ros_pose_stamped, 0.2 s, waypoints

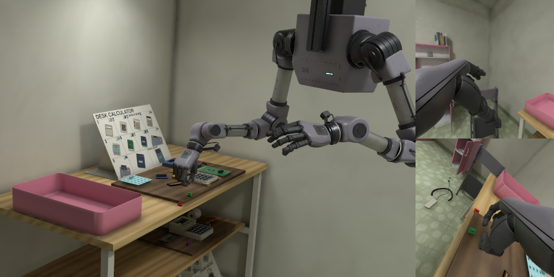R 415 -293 834, 0 0 -100, 90 43 0, 3, tips 15 33 108, 22 60 110, 5 43 74, -11 40 66, -27 37 60. L 436 250 1125, 61 -53 -59, -79 -33 -52, 96, tips 15 12 123, 26 -105 124, 5 -106 125, -16 -106 122, -40 -102 103. Base. Camera 1343 1330 1433, -52 -83 -21, -86 51 7
right_pose: {position: {x: 0.4150, y: -0.2931, z: 0.8336}, orientation: {x: 0.533, y: 0.846, z: -0.001, w: 0.001}}
right_gripper: {position: 0.0034}
right_thumb: {thumb_x: 0.0150, thumb_y: 0.0332, thumb_z: 0.1084}
right_index: {index_x: 0.0220, index_y: 0.0598, index_z: 0.1096}
right_middle: {middle_x: 0.0050, middle_y: 0.0435, middle_z: 0.0739}
right_ring: {ring_x: -0.0113, ring_y: 0.0402, ring_z: 0.0656}
right_little: {little_x: -0.0270, little_y: 0.0375, little_z: 0.0595}
left_pose: {position: {x: 0.4362, y: 0.2503, z: 1.1250}, orientation: {x: 0.680, y: -0.577, z: 0.453, w: 0.004}}
left_gripper: {position: 0.0960}
left_thumb: {thumb_x: 0.0150, thumb_y: 0.0120, thumb_z: 0.1231}
left_index: {index_x: 0.0259, index_y: -0.1054, index_z: 0.1244}
left_middle: {middle_x: 0.0050, middle_y: -0.1062, middle_z: 0.1253}
left_ring: {ring_x: -0.0161, ring_y: -0.1063, ring_z: 0.1217}
left_little: {little_x: -0.0397, little_y: -0.1020, little_z: 0.1032}
base: {forward: 0.0000, left: 0.0000, turn_left: 0.000}

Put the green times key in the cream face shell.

right_pose: {position: {x: 0.4131, y: -0.2853, z: 0.8235}, orientation: {x: 0.535, y: 0.845, z: -0.001, w: 0.001}}
right_gripper: {position: 0.0036}
right_thumb: {thumb_x: 0.0150, thumb_y: 0.0331, thumb_z: 0.1084}
right_index: {index_x: 0.0222, index_y: 0.0603, index_z: 0.1100}
right_ring: {ring_x: -0.0115, ring_y: 0.0400, ring_z: 0.0649}
right_little: {little_x: -0.0272, little_y: 0.0375, little_z: 0.0589}
left_pose: {position: {x: 0.4362, y: 0.2504, z: 1.1250}, orientation: {x: 0.680, y: -0.577, z: 0.453, w: 0.004}}
